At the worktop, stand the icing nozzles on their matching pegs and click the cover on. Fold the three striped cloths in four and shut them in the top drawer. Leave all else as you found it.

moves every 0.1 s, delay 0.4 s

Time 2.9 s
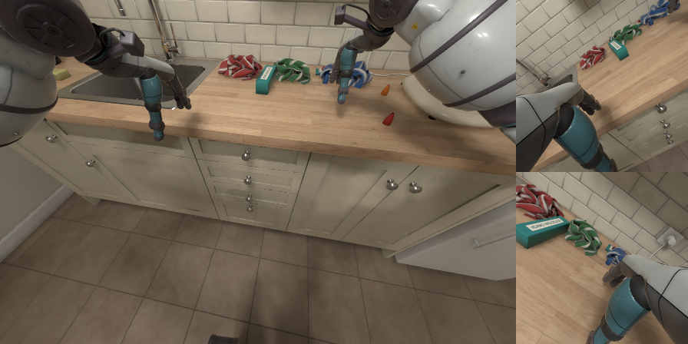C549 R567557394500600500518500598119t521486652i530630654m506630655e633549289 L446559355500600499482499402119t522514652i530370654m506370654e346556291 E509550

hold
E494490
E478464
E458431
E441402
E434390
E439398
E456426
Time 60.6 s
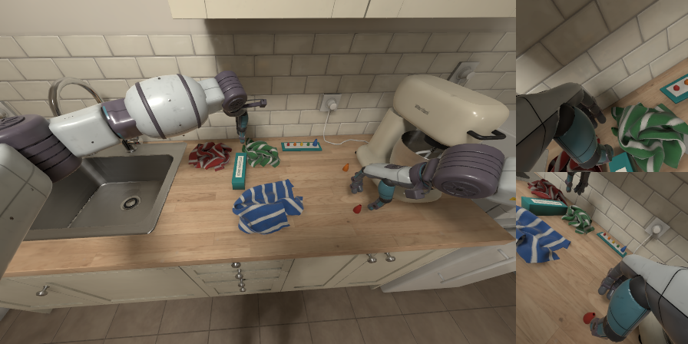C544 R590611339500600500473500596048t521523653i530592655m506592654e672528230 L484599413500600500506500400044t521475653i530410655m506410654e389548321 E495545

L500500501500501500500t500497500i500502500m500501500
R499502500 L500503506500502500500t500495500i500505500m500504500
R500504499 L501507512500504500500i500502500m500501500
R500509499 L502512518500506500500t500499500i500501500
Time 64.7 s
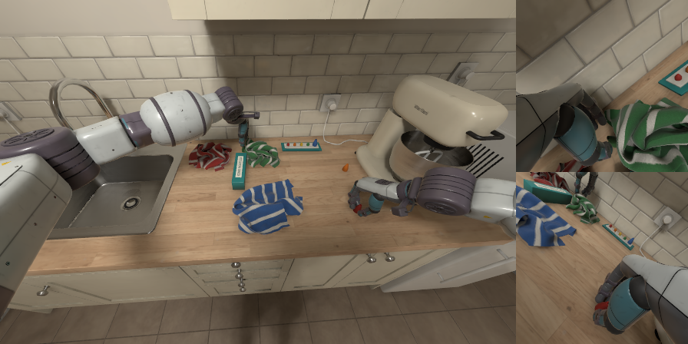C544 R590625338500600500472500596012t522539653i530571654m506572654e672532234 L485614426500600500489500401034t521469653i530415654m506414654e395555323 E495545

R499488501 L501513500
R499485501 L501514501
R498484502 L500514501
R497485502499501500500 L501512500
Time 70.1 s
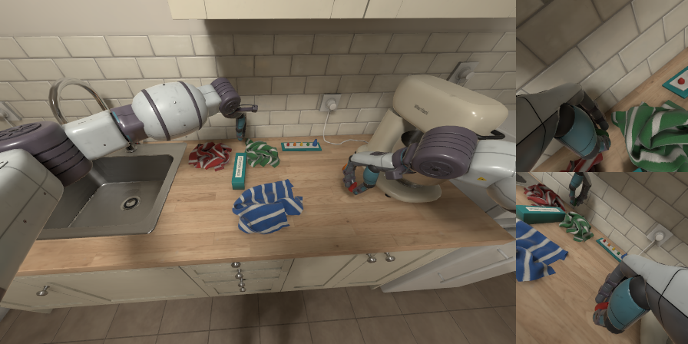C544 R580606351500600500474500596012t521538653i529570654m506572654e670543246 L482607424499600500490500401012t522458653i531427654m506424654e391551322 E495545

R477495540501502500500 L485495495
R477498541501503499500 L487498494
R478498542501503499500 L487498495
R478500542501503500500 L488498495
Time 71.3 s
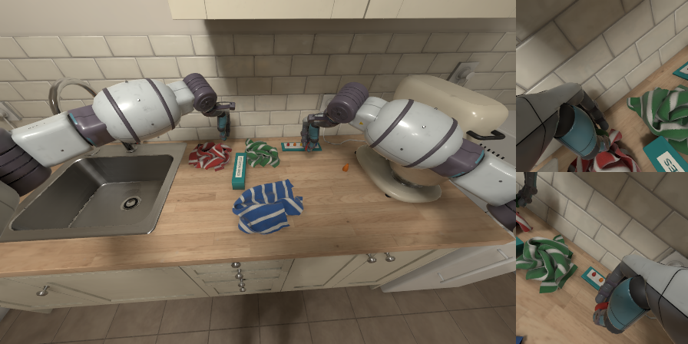C544 R553603404500600500487500599012t521538653i529570654m506572654e639570300 L465603419500600500489500401012t522458653i531427654m505424654e377550313 E495545

R493503520501502499500 L497500498
R497502511
hold
hold
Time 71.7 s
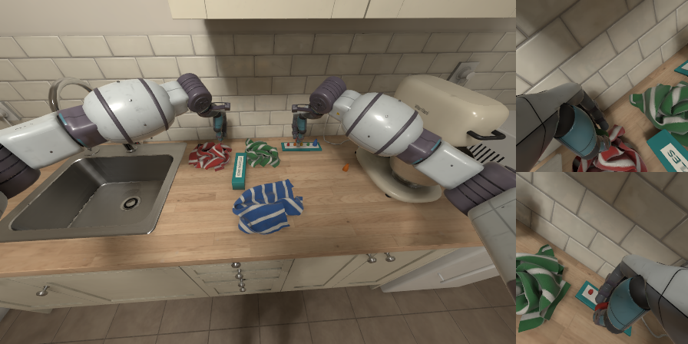C544 R547604419499600499492501600012t521538653i529570655m506572654e627572311 L462602417500600499489499401012t522458653i531427654m505424654e374549311 E495545

R501500499501500500500
R500501501
R497503507
R494506513 L499500500
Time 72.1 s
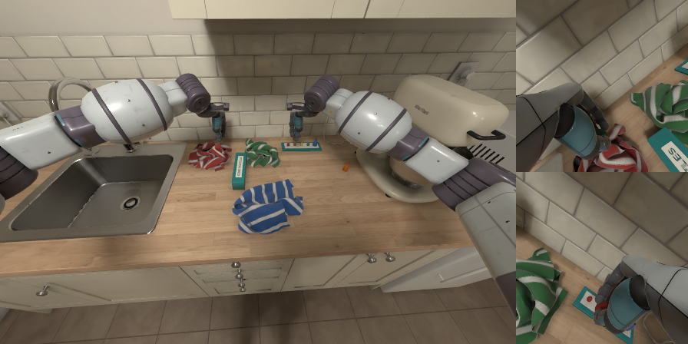C544 R546604422500600500493500600012t521539653i530570655m506572655e625572313 L461602417500600499489499401012t522458653i531427654m505424654e374549311 E495545

R492510518
R491513521501500500500
R493514518
R495514513
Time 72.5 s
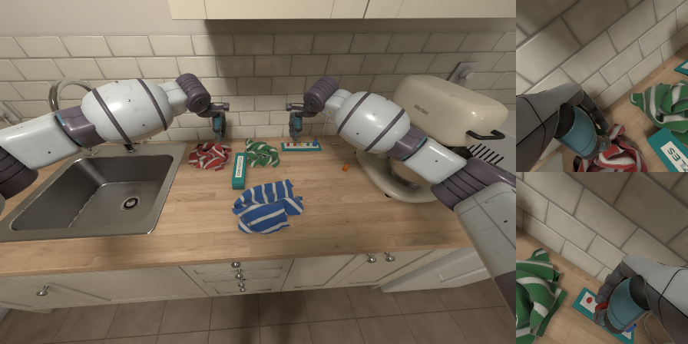C544 R545606425500600500493500600012t521539653i530570655m506572655e622572314 L461602417500600499489499401012t522458653i531427654m505424654e374549311 E495545

R498513509
R499512506
R500509503
R500507501
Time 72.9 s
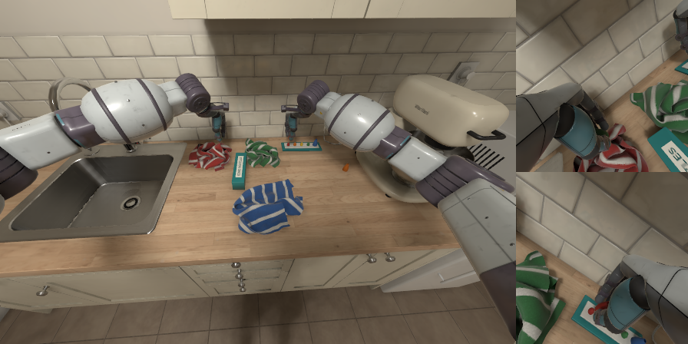C544 R542611432500600500493500600012t521539653i530570655m506572655e618573317 L461602417500600499489499401012t522458653i531427654m505424654e374549311 E495545

R500504500
hold
hold
R501502500
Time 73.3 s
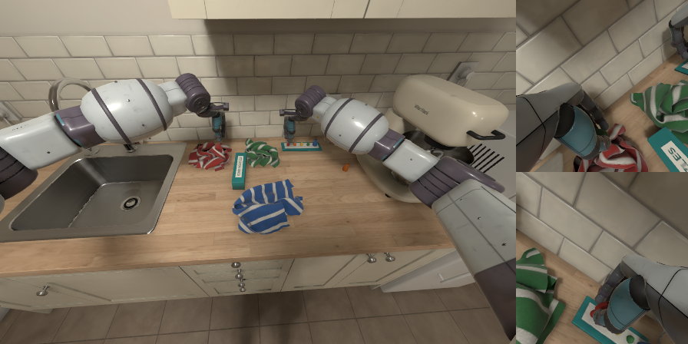C544 R542615434500600501493499600012t521539653i530570655m506572655e615575318 L461602417500600499489499401012t522458653i531427654m505424654e374549311 E495545

R500504500
R500506500
R500506500
R500507500500501500500
R500507500 Lt502490497i499506498m501503499
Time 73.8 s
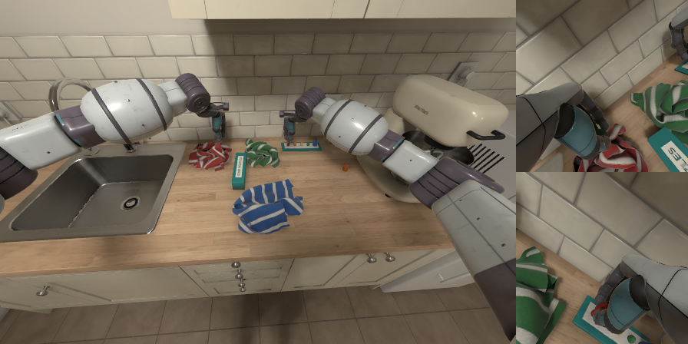C544 R542616434500600501493499600012t521539653i530570655m506572655e615576318 L461602417500600499489499401012t522458653i531427654m505424654e374549311 E495545

R499507500
R500507501
R500506501499500500500
R501504500
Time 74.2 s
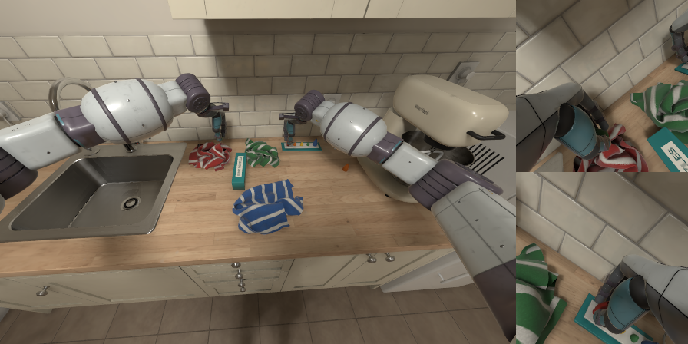C544 R542619434500600501493499600012t521539653i530570655m506572655e615577318 L461602417500600499489499401012t522458653i531427654m505424654e374549311 E495545

hold
R500502500
hold
hold
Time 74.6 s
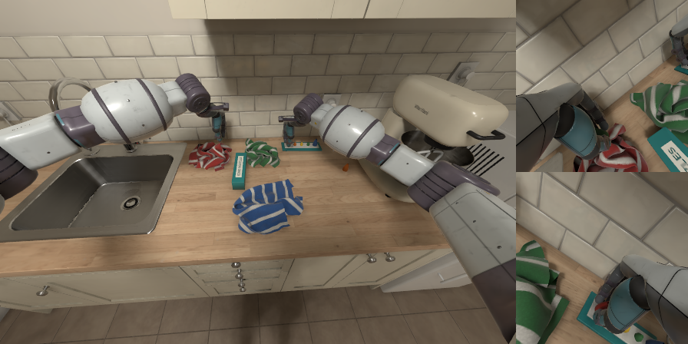C544 R542621434500600500494500600012t521539653i530570655m506572655e615578318 L461602417500600499489499401012t522458653i530427654m506424654e374549311 E495545

Rt501508498i500495498m500496498
Rt500503499i500498499m500499499
Rt500499500i500501500m500501500
hold
Ri500502500m500501500
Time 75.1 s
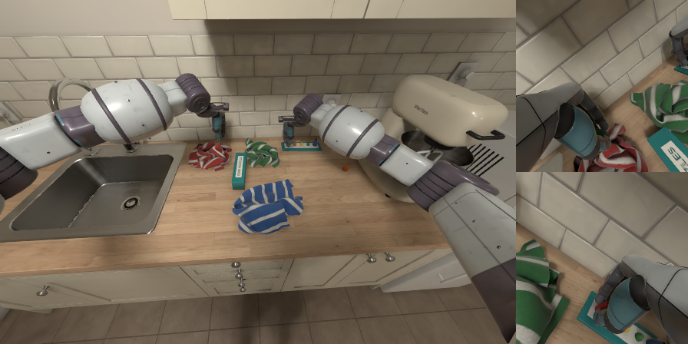C544 R542622434500600500494500600012t521539653i530570655m506572655e615578318 L461602417500600499489499401012t522458653i530427654m506424654e374549311 E495545

Rt500499500m500502500
Rt500497500i500504500m500504500
Rt500493500i500509500m500510500
Rt500491500i500513500m500511500
Rt501493500i500514499
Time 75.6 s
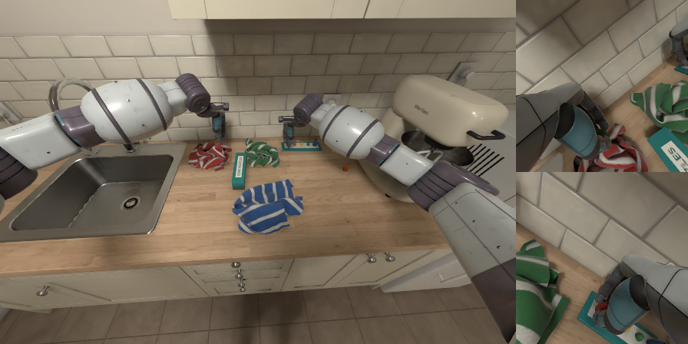C544 R542622434500600500494500600015t521537653i530572655m506573655e615578318 L461602417500600499489499401012t522458653i530427654m506424654e374549311 E495545

Rt501498500i500507500
Ri500501500
Rt500503500
hold
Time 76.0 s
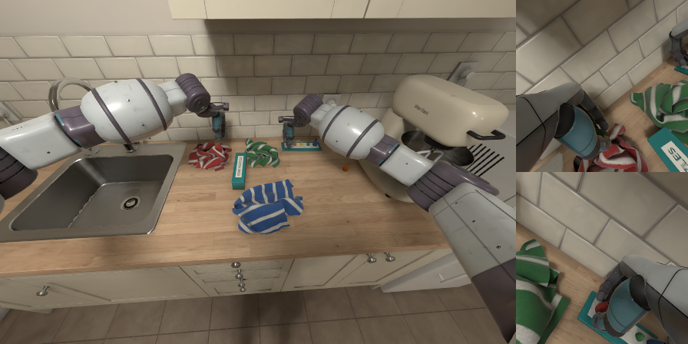C544 R542622434500600500494500600033t521530653i530582655m506583655e615578318 L461602417500600499489499401012t522458653i530427654m506424654e374549311 E495545

hold
R500495500
R500490500
R500484500
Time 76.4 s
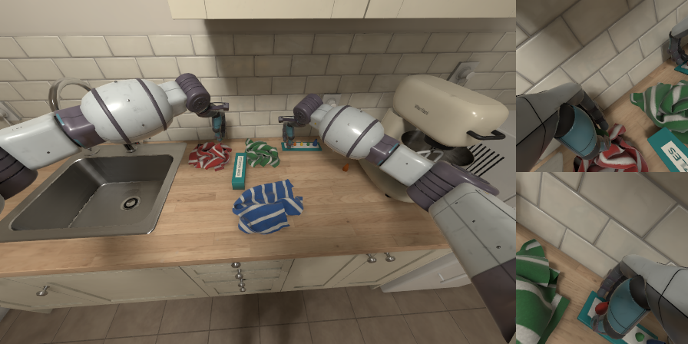C544 R542622434500600500494500600035t522530653i530586655m505586655e615578318 L461602417500600499489499401012t522458653i530427654m506424654e374549311 E495545

R500481500
R500480500
R501484500
R501488500
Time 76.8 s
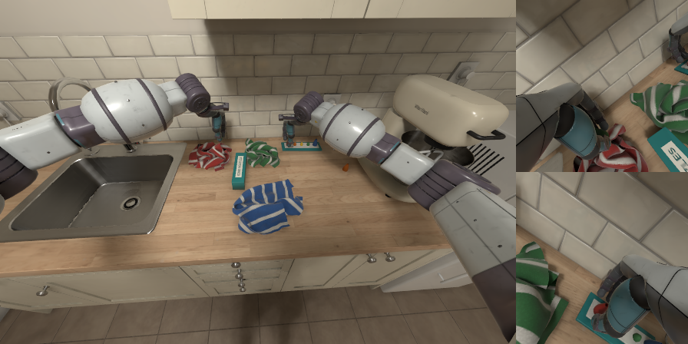C544 R542618434500600500494500600034t521531653i530585655m505586655e615576318 L461602417500600499489499401012t522458653i530427654m506424654e374549311 E495545

R500490501
hold
R500498500
hold
